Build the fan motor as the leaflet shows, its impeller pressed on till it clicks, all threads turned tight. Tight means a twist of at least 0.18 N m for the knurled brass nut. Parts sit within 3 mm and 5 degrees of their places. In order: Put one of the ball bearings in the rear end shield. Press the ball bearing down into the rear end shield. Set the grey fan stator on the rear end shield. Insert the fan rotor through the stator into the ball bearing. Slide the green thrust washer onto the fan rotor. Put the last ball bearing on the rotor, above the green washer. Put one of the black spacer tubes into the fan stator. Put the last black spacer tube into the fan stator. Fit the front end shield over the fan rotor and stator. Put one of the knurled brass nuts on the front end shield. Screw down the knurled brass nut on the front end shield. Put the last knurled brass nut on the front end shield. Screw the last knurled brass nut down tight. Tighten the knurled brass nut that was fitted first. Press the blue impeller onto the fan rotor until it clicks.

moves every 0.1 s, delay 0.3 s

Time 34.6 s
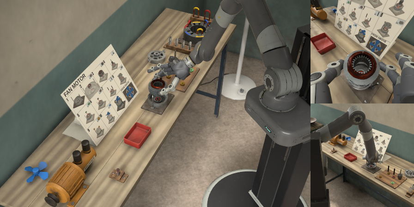C543 R505837642422559479473499596086t500443676i530595677m500552678r470597676e594707638

R501507499
R502506500
R502504500
hold
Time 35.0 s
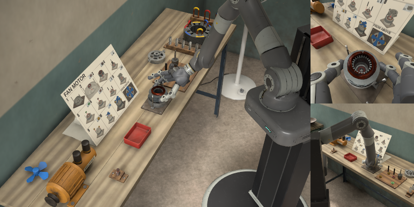C543 R505845642422559479474499596086t500443676i530595677m500552678r470597676e593713641

R502500500
hold
hold
R501502499t500523498m500466494
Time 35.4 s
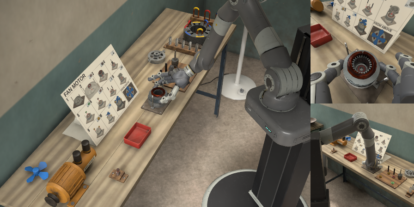C543 R505846642422558479474499596086t500443676i530595677m500552678r470597676e593714642

Rt500502500m500496500
R501501500t500499500m500501500
R501500500t500498500m500502500
Rt500497500m500503500
R501499499t500497500m500503500
Rt500497500
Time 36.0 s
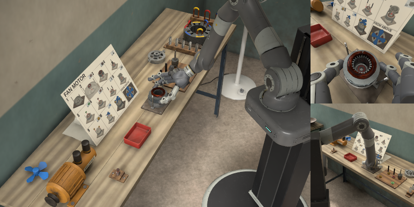C543 R505846642422559480474499596091t500440676i530595677m500554678r470597676e593714642

Rt500499500
Ri500507497m500504500r500507497
Ri500517491m500507500r500516491
R500498500t500499500i500521487r500516490
R500490500t500498500i500519487
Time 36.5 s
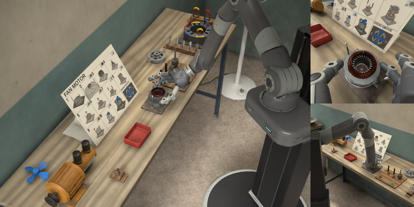C543 R506846642422559479474499596096t500438676i530595677m500557678r470597676e593714642

R500480501t500497500i500512491r500513490
R501469504500502500500i500509492r500511491
R504463510500505500500t500496499i500506494m500495500r500510492
R509470524500510500500t500505499m500487500e505473482
